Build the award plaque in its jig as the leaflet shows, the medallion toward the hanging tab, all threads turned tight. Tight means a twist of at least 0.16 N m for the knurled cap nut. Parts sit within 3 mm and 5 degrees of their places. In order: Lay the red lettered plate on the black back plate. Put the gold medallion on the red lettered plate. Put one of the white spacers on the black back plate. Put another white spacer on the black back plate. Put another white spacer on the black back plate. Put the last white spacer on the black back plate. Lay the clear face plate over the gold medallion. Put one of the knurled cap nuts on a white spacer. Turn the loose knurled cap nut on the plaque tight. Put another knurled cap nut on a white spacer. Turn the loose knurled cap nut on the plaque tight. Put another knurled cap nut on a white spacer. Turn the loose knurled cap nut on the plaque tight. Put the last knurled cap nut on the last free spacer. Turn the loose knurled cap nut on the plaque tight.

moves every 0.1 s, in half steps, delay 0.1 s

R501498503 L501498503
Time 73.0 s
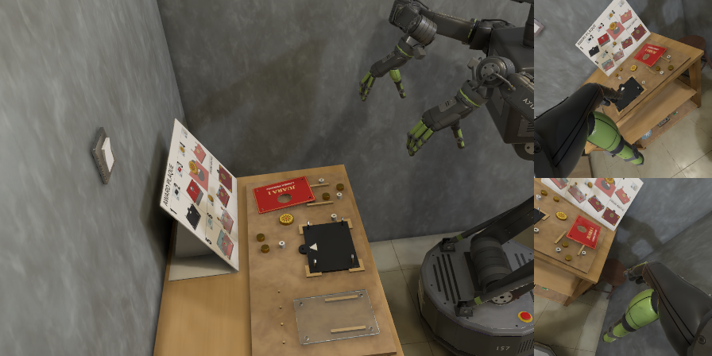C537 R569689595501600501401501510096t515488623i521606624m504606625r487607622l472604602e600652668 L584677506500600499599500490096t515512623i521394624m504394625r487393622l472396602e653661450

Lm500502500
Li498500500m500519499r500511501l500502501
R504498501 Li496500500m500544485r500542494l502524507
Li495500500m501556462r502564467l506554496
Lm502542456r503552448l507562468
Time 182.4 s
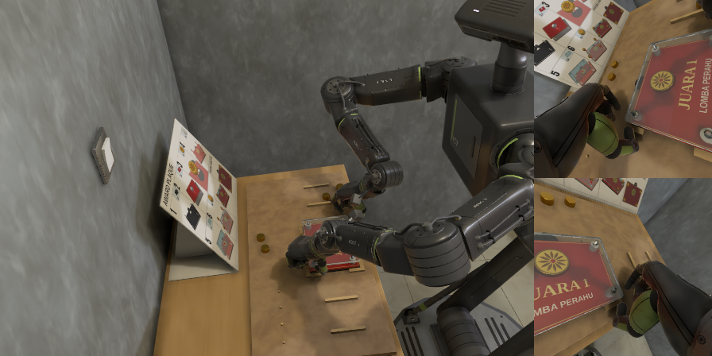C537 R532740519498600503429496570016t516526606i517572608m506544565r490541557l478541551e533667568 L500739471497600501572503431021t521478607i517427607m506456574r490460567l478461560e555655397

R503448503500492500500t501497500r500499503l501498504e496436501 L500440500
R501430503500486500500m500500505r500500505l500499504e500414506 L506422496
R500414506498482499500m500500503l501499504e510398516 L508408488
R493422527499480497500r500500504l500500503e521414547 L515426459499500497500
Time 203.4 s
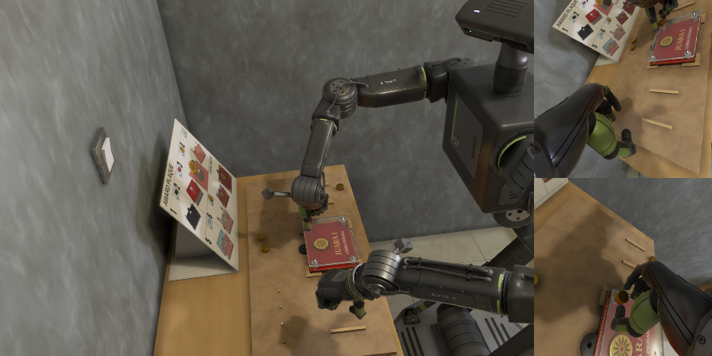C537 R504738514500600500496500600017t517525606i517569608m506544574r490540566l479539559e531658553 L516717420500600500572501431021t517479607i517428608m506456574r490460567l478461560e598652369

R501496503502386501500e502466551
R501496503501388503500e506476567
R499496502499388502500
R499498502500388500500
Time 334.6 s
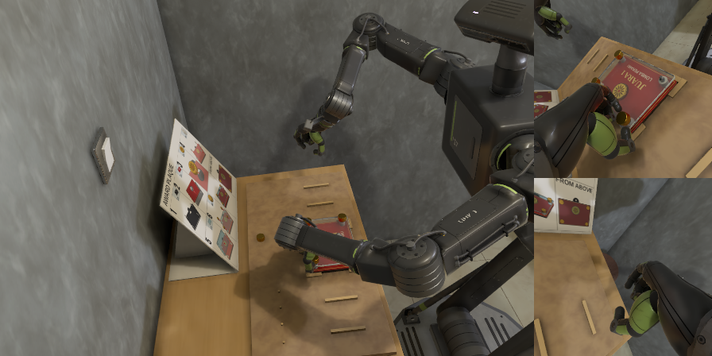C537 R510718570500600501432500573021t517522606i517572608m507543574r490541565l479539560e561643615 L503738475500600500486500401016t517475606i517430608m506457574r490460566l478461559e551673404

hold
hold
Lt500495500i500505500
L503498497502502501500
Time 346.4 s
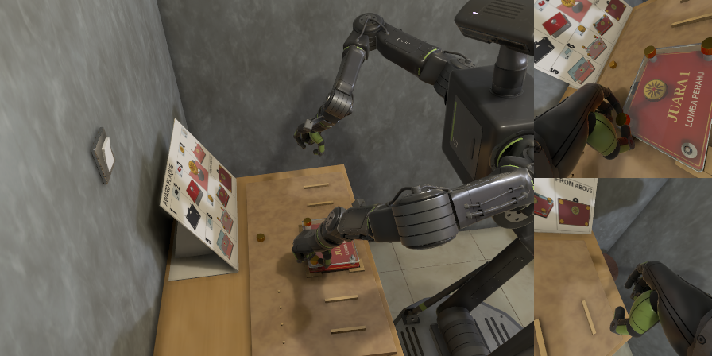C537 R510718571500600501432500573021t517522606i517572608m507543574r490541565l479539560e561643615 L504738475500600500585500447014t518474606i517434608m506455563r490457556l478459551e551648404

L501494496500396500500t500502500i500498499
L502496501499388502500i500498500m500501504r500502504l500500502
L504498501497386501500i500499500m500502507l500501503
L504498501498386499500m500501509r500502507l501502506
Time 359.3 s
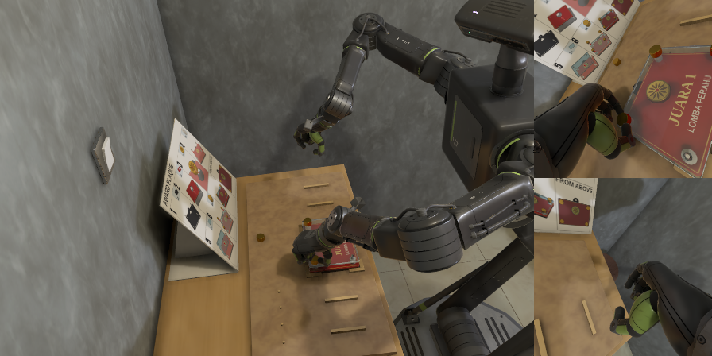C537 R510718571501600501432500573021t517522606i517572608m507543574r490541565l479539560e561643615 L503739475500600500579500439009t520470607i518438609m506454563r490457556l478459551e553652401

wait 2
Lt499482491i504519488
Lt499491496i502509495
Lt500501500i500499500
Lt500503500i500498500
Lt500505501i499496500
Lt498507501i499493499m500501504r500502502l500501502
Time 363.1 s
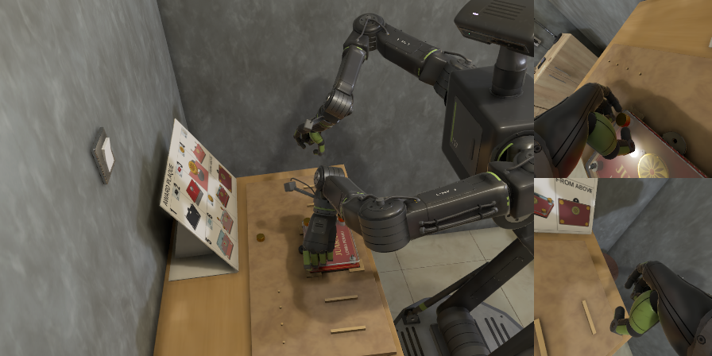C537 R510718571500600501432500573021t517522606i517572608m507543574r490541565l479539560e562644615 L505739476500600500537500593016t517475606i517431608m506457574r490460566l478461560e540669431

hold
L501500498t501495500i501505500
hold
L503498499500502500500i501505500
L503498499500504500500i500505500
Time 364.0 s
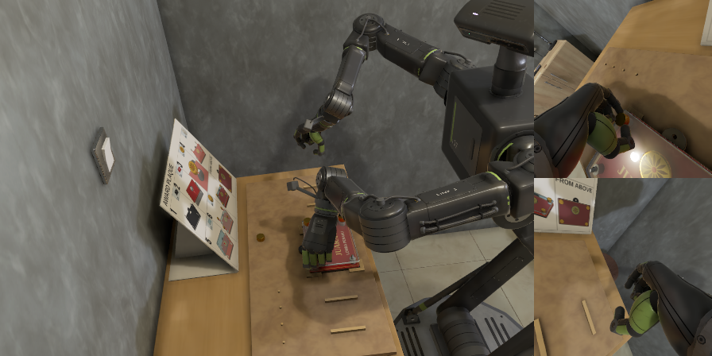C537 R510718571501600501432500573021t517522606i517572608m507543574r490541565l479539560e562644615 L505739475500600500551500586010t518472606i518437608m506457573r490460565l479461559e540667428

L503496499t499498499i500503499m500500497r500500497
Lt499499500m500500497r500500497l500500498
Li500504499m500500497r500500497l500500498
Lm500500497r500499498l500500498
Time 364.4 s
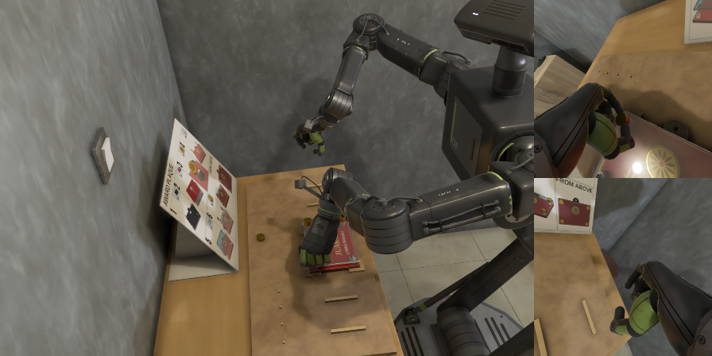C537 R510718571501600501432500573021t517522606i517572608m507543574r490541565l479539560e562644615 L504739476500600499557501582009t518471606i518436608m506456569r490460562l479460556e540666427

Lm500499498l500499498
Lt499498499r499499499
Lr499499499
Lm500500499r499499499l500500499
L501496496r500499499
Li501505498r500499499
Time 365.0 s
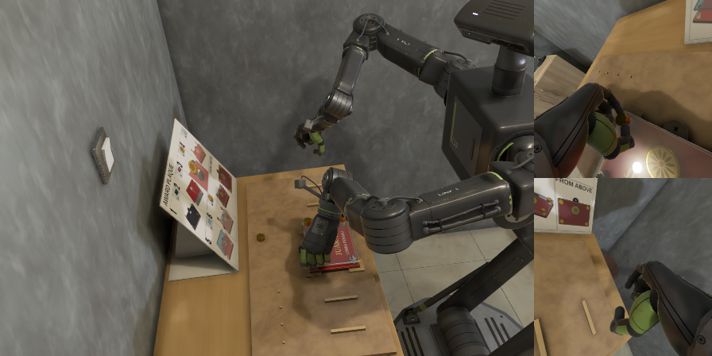C537 R510718571500600501432500573021t517522606i517572608m507543574r490541565l479539560e562644615 L504739475500600499557501582009t518471607i518437608m506456566r490458559l478459553e540666427

Lr500499499
hold
Lt499497498m500500499
Lt500493496i502508496
L501498498502500501500t500488494i502513493r500500499
L501498498503510499500t500487493i502514492l500499499
L503498497500524500500t501486493i503515492m500499499r500499498
L503498497500530500500t500484492i503516491l500499498
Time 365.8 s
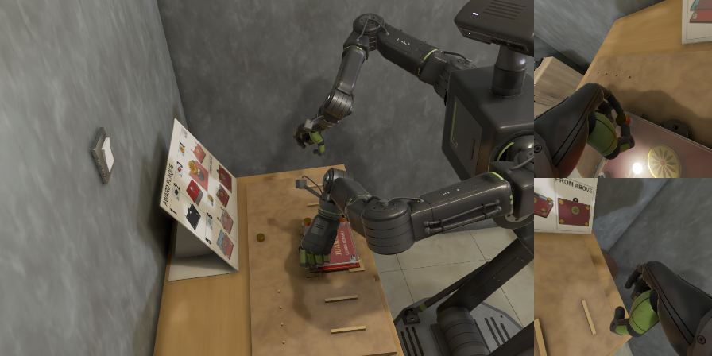C537 R510718571500600501432500573021t517522606i517572608m507543574r490541565l479539560e562644615 L504739475500600500564500577009t519470606i518437608m506456564r490458557l478459552e541666425

L501496498500532500500t500482490i504518489m500499498
L501498498502534501500t499481490i504519489
L501498498502534501500
L501498498500532500500t498481490
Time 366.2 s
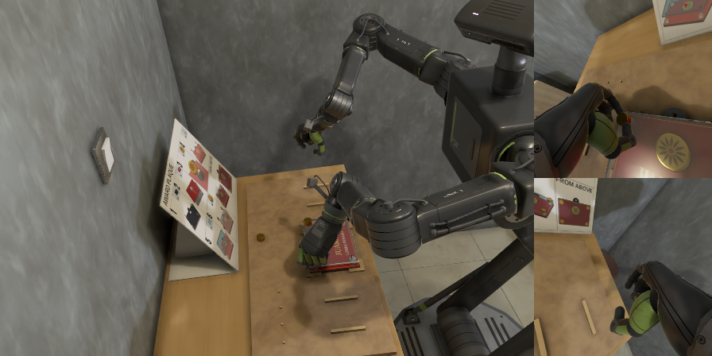C537 R510718571500600501432500573021t517522606i517572608m507543574r490541565l479539560e562644615 L504739475500600500581500559009t522470607i518438608m506455563r490457556l478458551e542663420

L500498500500532500500
L500498500500534500500
L500498500502532501500
L502496501502524501500
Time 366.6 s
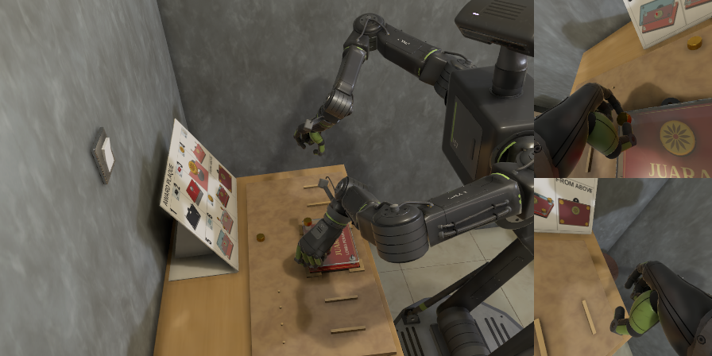C537 R510718571500600501432500573021t517522606i517572608m507543574r490541565l479539560e562644615 L504739475500600500592500539008t522470606i518438608m507455563r490457556l478458551e544661415

hold
Lt496482489i504519488r500500499
hold
Lt498484491i504517489
Lt498492496i502508496
Lt500501500i500499500r500500501
Lt500503500i500498500
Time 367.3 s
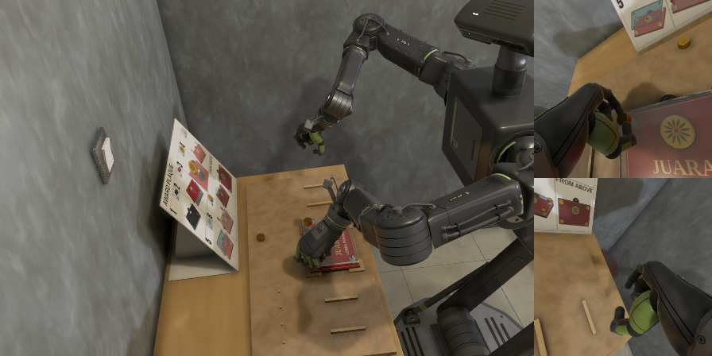C537 R510718571500600501432500573021t517522606i517572608m507543574r490541565l479539560e562644615 L504739475500600500594500534009t522470607i518437608m507455563r490457556l478458551e545661414

L501498498t500505502i500496500
Lt498507501i499494499m500501504r500502502l500501501
Lt496504499m500501506r500502504l501502505
Lt496501499l500501504
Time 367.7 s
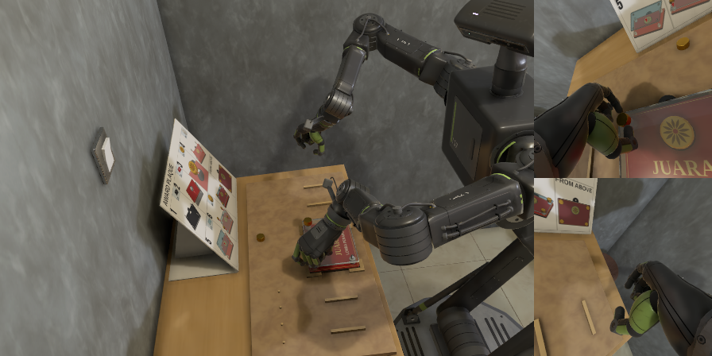C537 R510718571500600501432500573021t517522606i517572608m507543574r490541565l479539560e562644615 L504739475500600500594500534018t520476607i517431608m507456566r490459558l478459552e545661414

Lt497499499i500499500m500500506l501502504
Li500501500m500500505r500501505l501501505
Lm500501505l501501504
Lr500500504
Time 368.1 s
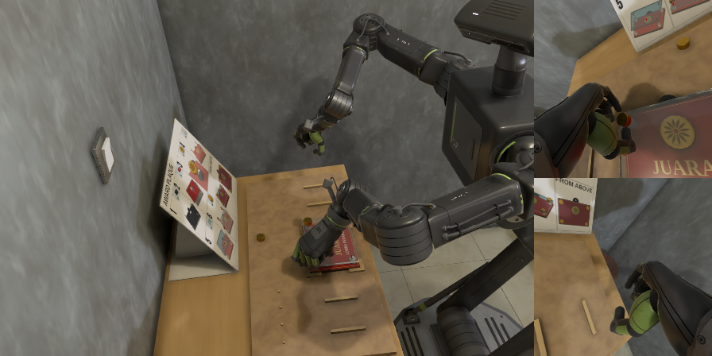C537 R510718571500600501432500573021t517522606i517572608m507543574r490541565l479539560e562644615 L504739475500600500594500534017t517476606i517431608m506456573r490460564l479461558e545661414

Lr500500502l500500501
hold
L503498499
Lt500502500i500497500
L497480503t499503500
L491456510
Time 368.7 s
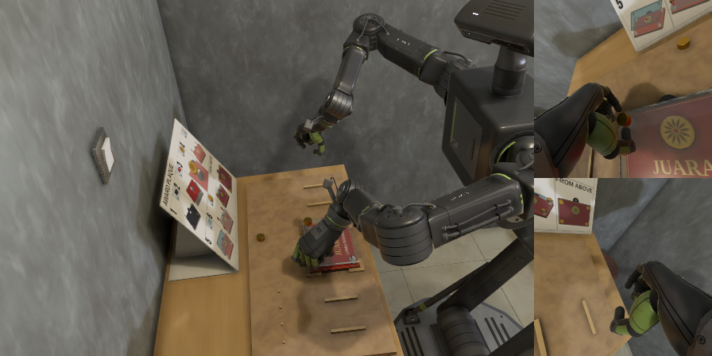C537 R510718571501600501432500573021t517522606i517572608m507543574r490541565l479539560e562644615 L504737475500600500594500534019t517477606i517429608m506457574r490460566l479461559e545660414

L467458529500498500500
L442480555
L427496569500498500500
L424498572500498500500
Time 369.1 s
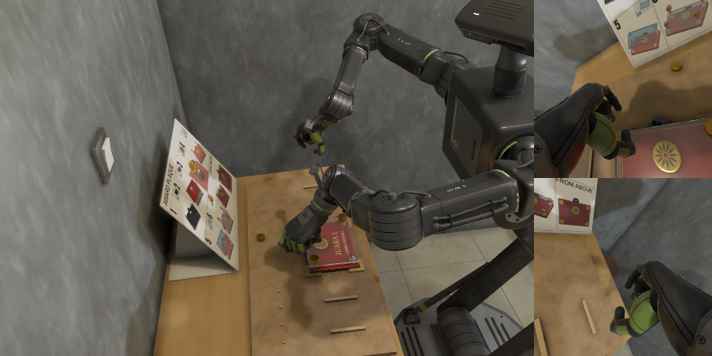C537 R510718571500600501432500573021t517522606i517572608m507543574r490541565l479539560e562644615 L492732486500600500594500535021t516478606i517428608m506457574r490460566l479461559e541659426

L422498571500498500500
L424498572499496502500
L430510566
L437528557501498503500e506558597
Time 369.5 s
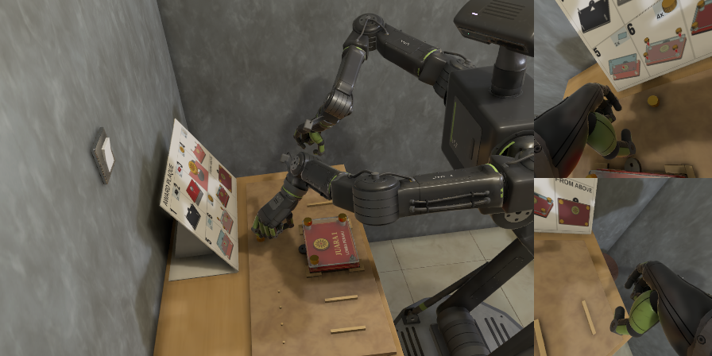C537 R510718571500600501432500573021t517522606i517572608m507543574r490541565l479539560e562644615 L476733501501600499593499537021t516478606i517428608m506457574r490460566l479461559e538663447

L452540543e514572580
L471546524501498503500e518564561
L486532510
L497512501
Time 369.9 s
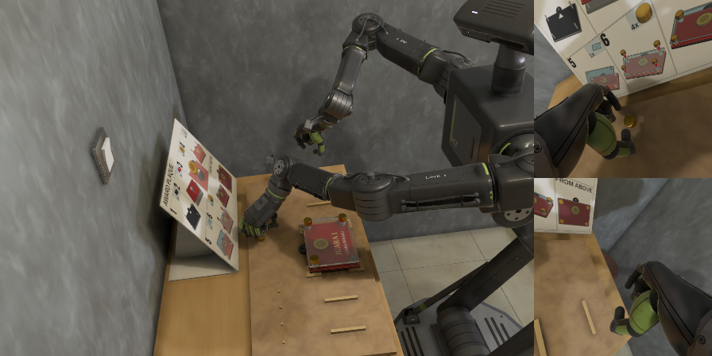C537 R510718571501600501432500573021t517522606i517572608m507543574r490541565l479539560e561643615 L468742508501600500592499538021t516478606i517428608m506457574r490460566l479461559e541675461

hold
hold
hold
L501500496
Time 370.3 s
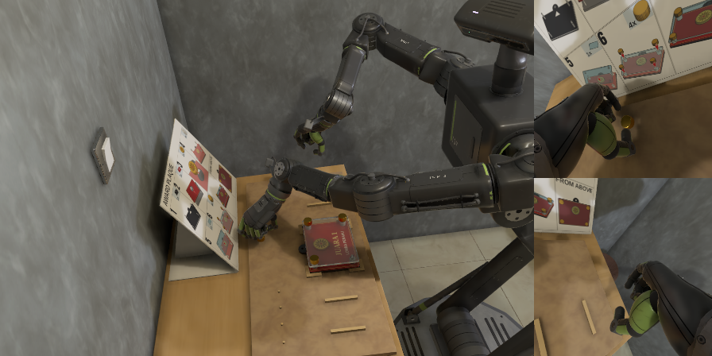C537 R510718571500600501432500573021t517522606i517572608m507543574r490541565l479539560e561643615 L468742508500600500592500538021t516478606i517428608m506457574r490460566l479461559e541676461

L502504494
L502508492e504518499
L504508495
L503510497
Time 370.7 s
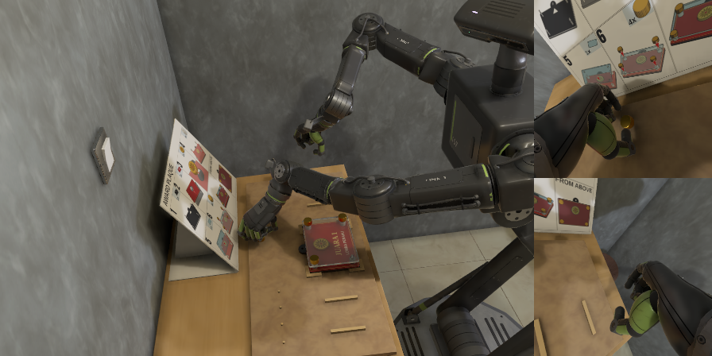C537 R510718571501600501432500573021t517522606i517572608m507543574r490541565l479539560e561643615 L468744508500600500592500538021t516478606i517428608m506457574r490460566l479461559e541678460

L503508499
L503508499
L503506499
L503506497
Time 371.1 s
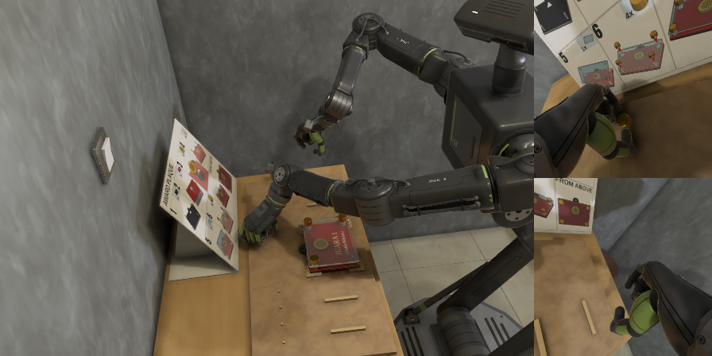C537 R510718571500600501432500573021t517522606i517572608m507543574r490541565l479539560e561643615 L468746508500600500592500538021t516478606i517428608m506457574r490460566l479461559e542679461

L503504497
L503502499
L503502499
L503498499
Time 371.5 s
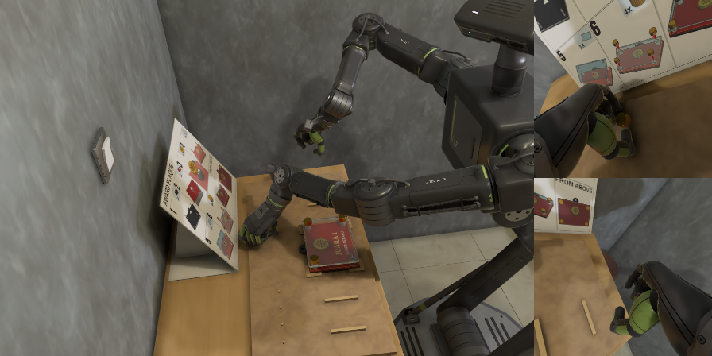C537 R510718571500600501432500573021t517522606i517572608m507543574r490541565l479539560e561643615 L468747507500600500592500538021t516478606i517428607m506457574r490460566l479461559e542680461

hold
hold
Li499499500
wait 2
Lt500499500i499500501
L504494499t501488500i501511501
Lt500498500i500502500
L504494499t501496499i501504498m500500497r500499498l500499498
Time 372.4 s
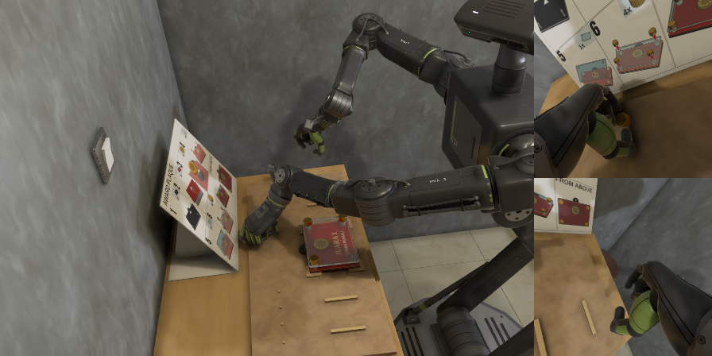C537 R510718571501600501432500573021t517522606i517572608m507543574r490541565l479539560e561643615 L468747508500600500592500538013t517473607i517433608m506457574r490460566l479461559e542679461

L503496497t501495498i501504497r500500497l501500497
Lt501494498m500500497r500500497l501499497
Lt500500501i500503501m500500503r500500502l500500502
Lt500503500i500499501m500500503
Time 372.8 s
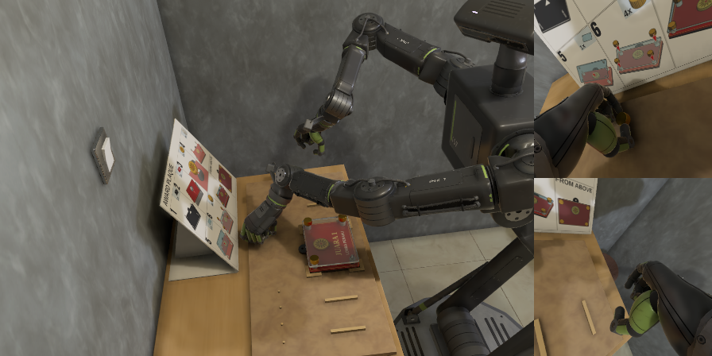C537 R510718571500600501432500573021t517522606i517572608m507543574r490541565l479539560e561643615 L468747508500600500592500538008t518470606i518435606m507457571r490460563l479460556e542679461

Lt500500499i500502500m500500501r500500501l500500501
Lt500496498i501504498m500500497r500500497l501500497
L503496499l501500497
L503492499t500495499i501506499m500500497r500500497l501500497
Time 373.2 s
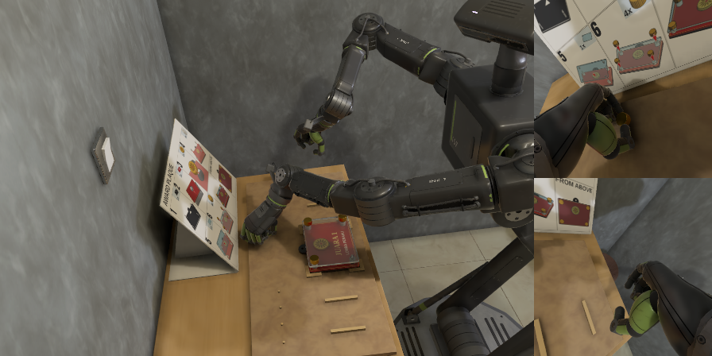C537 R510718571500600501432500573021t517522606i517572608m507543574r490541565l479539560e561643615 L468747508500600500592500538009t518470605i518436607m507457572r490460563l479461557e542679461

L503482499m500500497r500500497l500500498
L503458497500490500500t501495499m500500497l500500498
L508438494500480500500t501494498i501506498m500500497r500500497l500500498
L530434485500468500500m500500497r500499497l500499498
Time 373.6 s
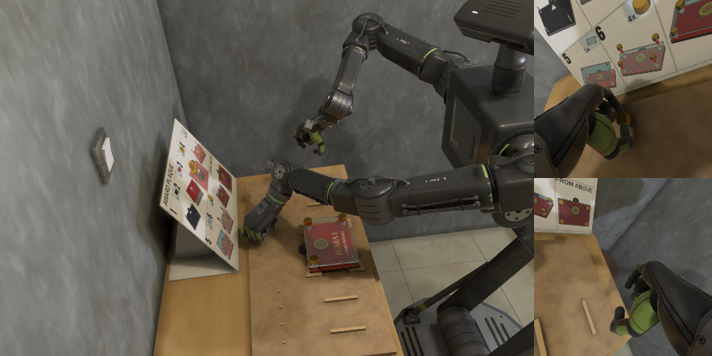C537 R510718571501600501432500573021t517522606i517572608m507543574r490541565l479539560e561643615 L468741508500600500590500543008t518470606i518437608m507457568r490460560l479460554e541675461

L555442472500458500500m500500497l500499498
L577464458498454499500
L590486449498452499500i501507497m500499498r499499498l500499498
L597498447500452500500
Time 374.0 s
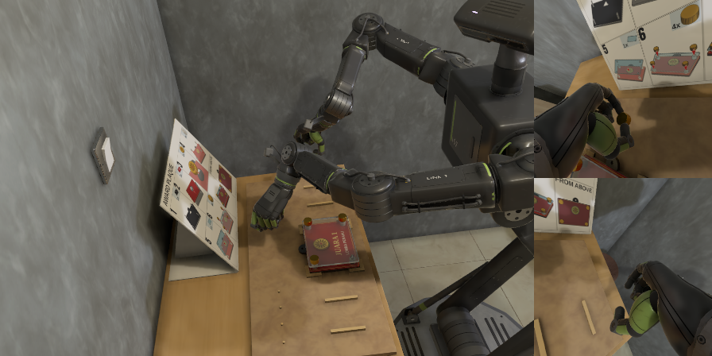C537 R510718571500600500432500573021t517522606i517572608m507543574r490541565l479539560e561643615 L481731501499600500573501569008t518469606i518437608m507457565r491459558l479459552e539672451

L596500449501454498500e499504458
L596500449499454497500m500499499r500498499l500499500e498480461
L597498447499452497500e497466465
L597500447499452497500e498464468
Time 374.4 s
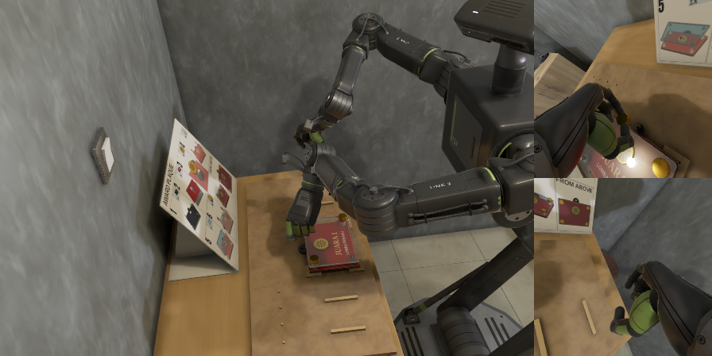C537 R510718571501600501432500573021t517522606i517572608m507543574r490541565l479539560e561643615 L501731491498600500545501589008t518470606i518437608m507455563r490458556l478458551e538669442

L596500449499452497500e500462468
L594500451499452496500e500460473
L587500453499454496500e500460479
Re498498499 L564512464499462497500e502472488
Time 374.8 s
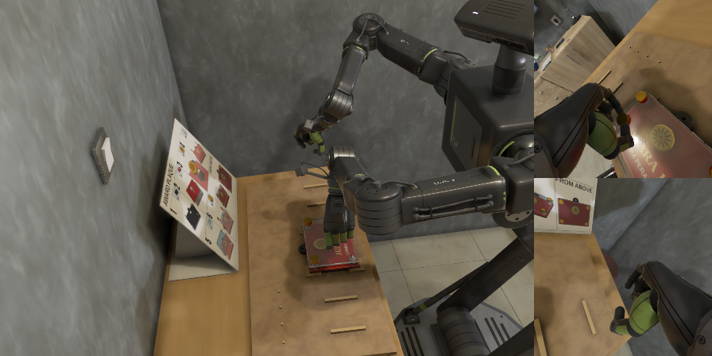C537 R510718571500600500432500573021t517522606i517572608m507543574r490541565l479539560e561643615 L522731481499600500511500599008t518469606i518437608m507455563r490457556l478458551e539660435

L543522476499472497500e501484498
L525518487501484498500
L510504495501494498500
hold
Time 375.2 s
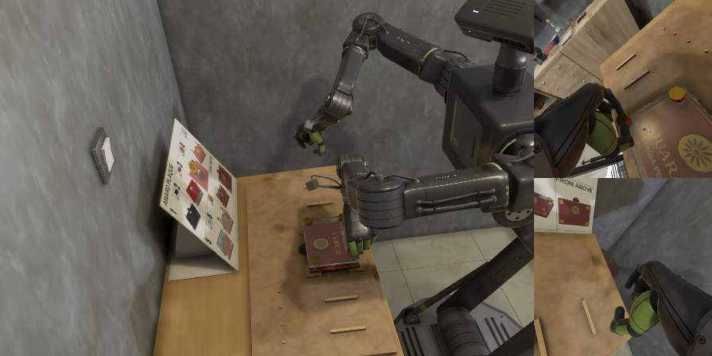C537 R510718571501600501432500573021t517522606i517572608m507543574r490541565l479539560e561643615 L529734477499600500494500600008t518469606i518437608m507455563r490457556l478458551e539658435

hold
hold
L502502501
L503504503
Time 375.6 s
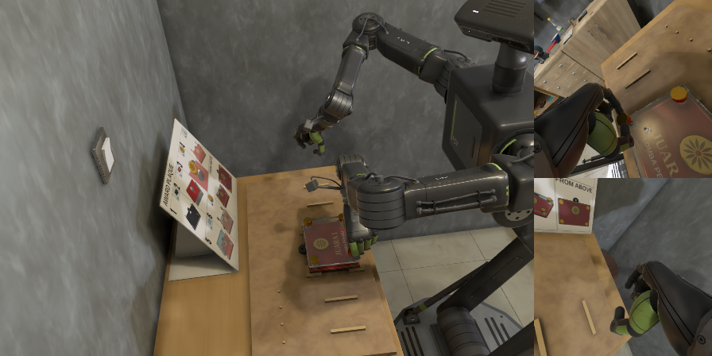C537 R510718571501600501432500573021t517522606i517572608m507543574r490541565l479539560e561643615 L529735477500600500494500600008t518469606i518437608m507455563r490457556l478458551e539659435

L503506503
L502506501
L501506498
hold
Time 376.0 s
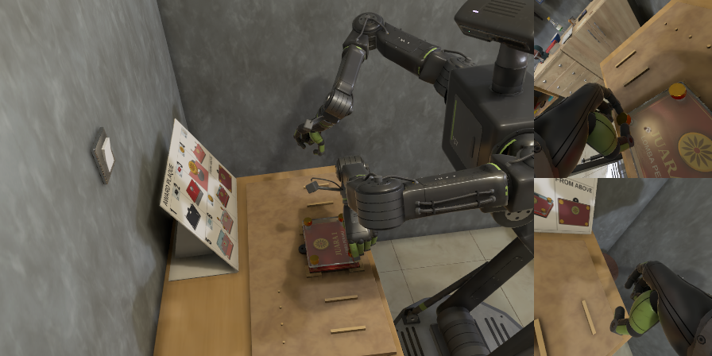C537 R510718571500600501432500573021t517522606i517572608m507543574r490541565l479539560e561643615 L529737477500600500494500600008t518469606i518437608m507455563r490457556l478458551e539660436

L503502499
L503502499
L503502499
L503502499
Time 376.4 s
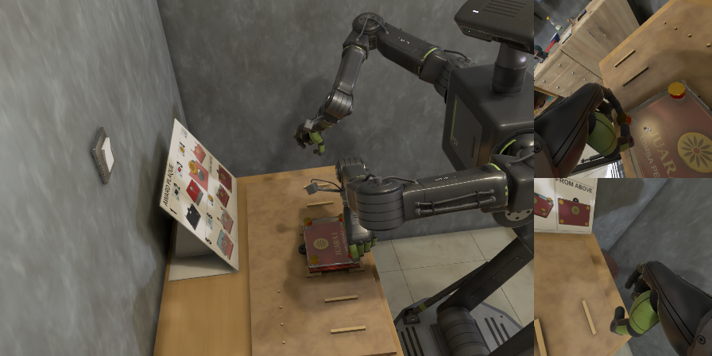C537 R510718571500600501432500573021t517522606i517572608m507543574r490541565l479539560e561643615 L529737477500600500494500600008t518469606i518437608m507455563r490457556l478458551e539660436

L503498499
hold
hold
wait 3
L501496496500502500500
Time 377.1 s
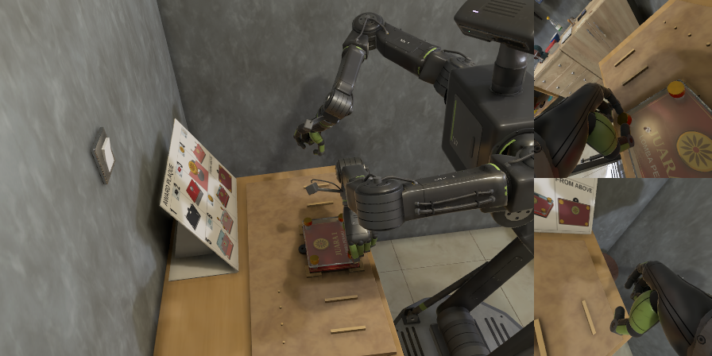C537 R510718571501600501432500573021t517522606i517572608m507543574r490541565l479539560e561643615 L529737477500600500494500600009t518470606i518437608m507455563r490457556l478458551e539660436

L501496496500522500500
L502496494502546501500
L502496494501570503500
L500498494501590503500
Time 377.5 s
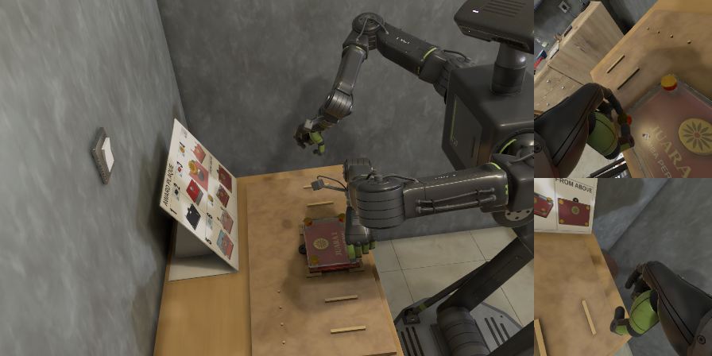C537 R510718571501600500432500573021t517522606i517572608m507543574r490541565l479539560e561643615 L529737477500600500526500597009t519470607i518437608m507455563r490457556l478458551e539657434

L498498493500600500500
L498496493500604500500
L497496495500602500500
L497498495502602501500e524456440
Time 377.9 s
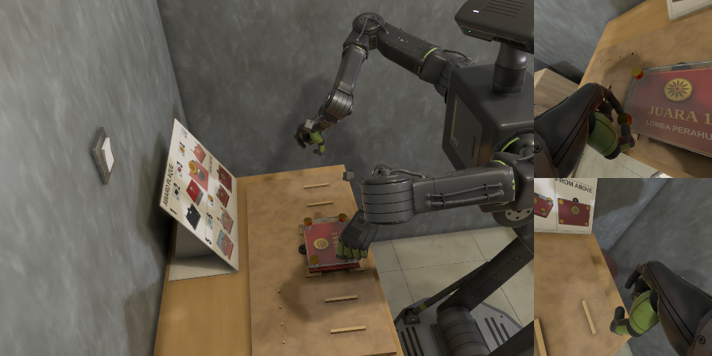C537 R510718571500600500432500573021t517522606i517572608m507543574r490541565l479539560e561643615 L529737476500600500586500551009t519470607i518438608m507455563r490457556l478458551e541649426

L497498497502602501500e531470424
L499496497503602499500e546510391
L498498499503602499500e559538370
L498498499502602501500e564544386
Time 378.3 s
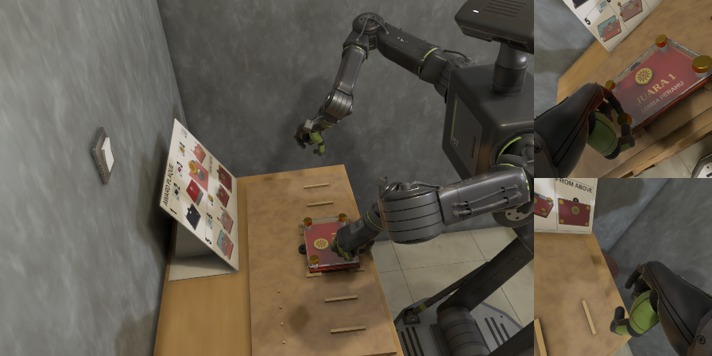C537 R510718571501600500432500573021t517522606i517572608m507543574r490541565l479539560e561643615 L528738476501600500597499478009t519470607i518437608m507455563r490457556l478458551e550649404

L500496500501594503500e556532417
L500498500502586501500e539510450
L499498502504558501500
L500496500504524501500
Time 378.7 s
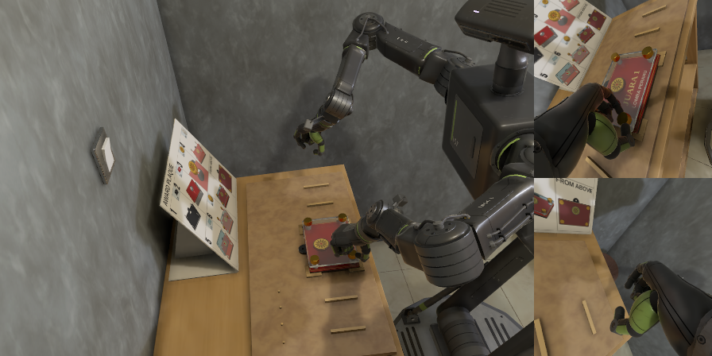C537 R510718570500600501432500573021t517522606i517572608m507543574r490541565l479539560e561643615 L528738476500600499568499427009t519470606i518437608m507455563r490457556l478458551e559652393

L500496500
hold
Lt498495498i501506497
L503498499t499498499i500503499
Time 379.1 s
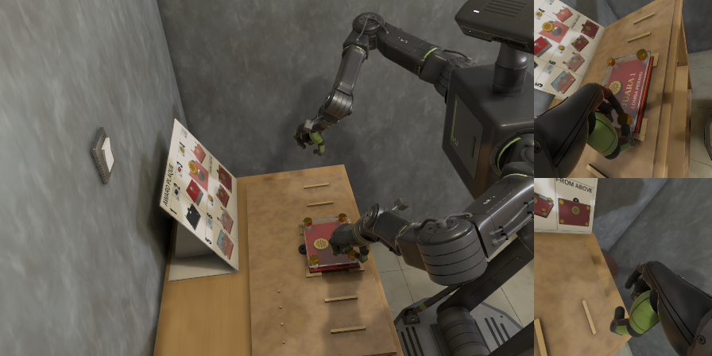C537 R510718570501600501432500573021t517522606i517572608m507543574r490541565l479539560e561643615 L528737477500600500566500425009t519470606i518437608m507455563r490457556l478458551e559651393

L503500499500496500500t500501500i500499500e505516491
L503500499500480500500t501503500i500498500e509542486
L505498497500460500500t500505500i500496500
L505496497500430500500t499506501i499494500m500501504r500501502l500501501
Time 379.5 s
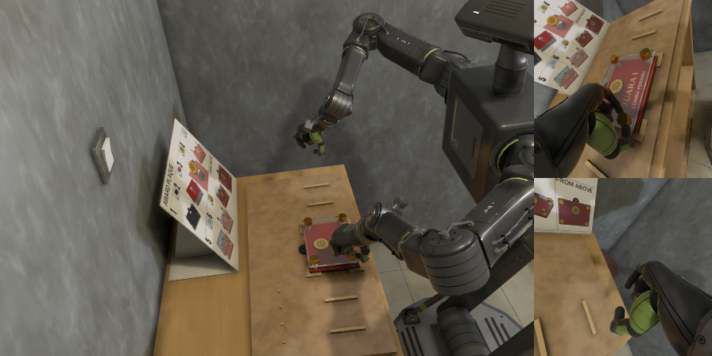C537 R510718570500600501432500573021t517522606i517572608m507543574r490541565l479539560e561643615 L528738476500600500577500436013t519473607i518434608m507455563r490457556l478458551e560658391

L503494499500402500500t499503500m500502507r500502506l501502505
L502494501500390500500i500498500m500502508r500502504l500501503e449544567
L504496501497390501500t499499499m500500506r500503504l501502505e439532592
L504498501497388501500m500500504r500502504l500500503e442530601
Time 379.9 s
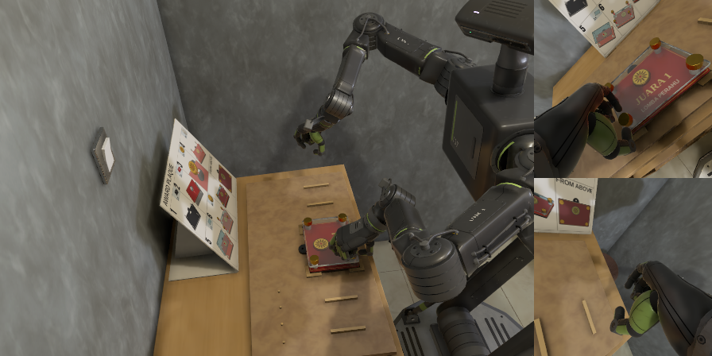C537 R510718570500600501432500573021t517522606i517572608m507543574r490541565l479539560e561643615 L528737476500600501600500508017t518476607i517430608m507457571r490459561l478460555e551668403

L506500502498386499500m500499503e443498610
L506500502496386499500l500500502e447458617
L504498501496386499500r500500502e459438613
L504496501496384499500e474450593
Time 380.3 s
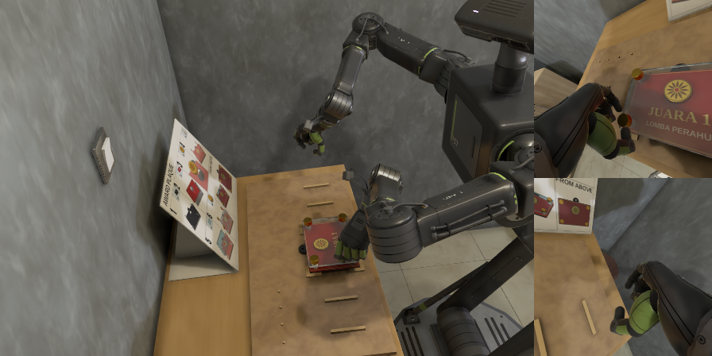C537 R510718571501600501432500573021t517522606i517572608m507543574r490541565l479539560e561643615 L529737477500600501559499581017t517475606i517431608m507456574r490461564l478460558e540663426

Re500498500 L502496501498384499500r500499501l501500501e486470569
L502498501498384499500r500499501e493494542
L502498501498384499500l500501501e496506524
L502498501500384500500e497506510
